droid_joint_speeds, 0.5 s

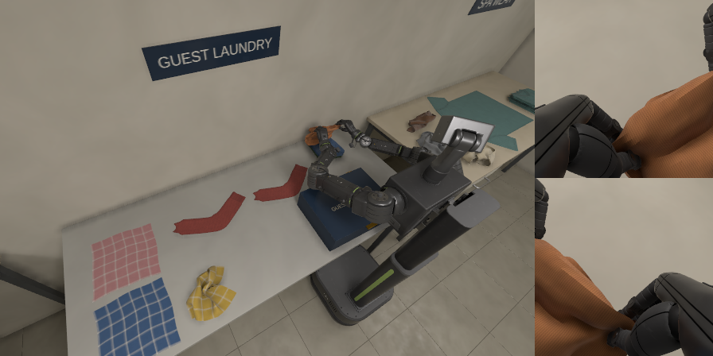R joints 44 41 -58 82 -76 -26 133, 701 -190 171, 87 23 -43, 41 10 90, 0, tips 14 33 104, 18 46 107, 3 45 107, -10 38 103, -23 40 92. L joints 70 12 -97 69 -46 -50 125, 706 -53 172, 84 -29 -45, -43 13 -89, 0, tips 14 -32 104, 19 -45 106, 2 -45 107, -10 -39 103, -23 -40 92. Torso joints 714. Base. Camera -134 838 1116, 54 -34 -77, -49 -87 5

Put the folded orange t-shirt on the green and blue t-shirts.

[-0.02, 0.02, 0.00, 0.04, 0.07, -0.01, -0.07, 1.00, 0.000, 0.000, 0.000, 0.000, 0.000, 0.000, 0.000, 0.000, 0.000, 0.000, 0.000, 0.000, 0.000, 0.000, 0.000, -0.01, 0.02, 0.00, 0.05, 0.02, -0.02, -0.03, 1.00, 0.000, 0.000, 0.000, 0.000, 0.000, 0.000, 0.000, 0.000, 0.000, 0.000, 0.000, 0.000, 0.000, 0.000, 0.000, 0.000, 0.000, 0.000, 0.000]
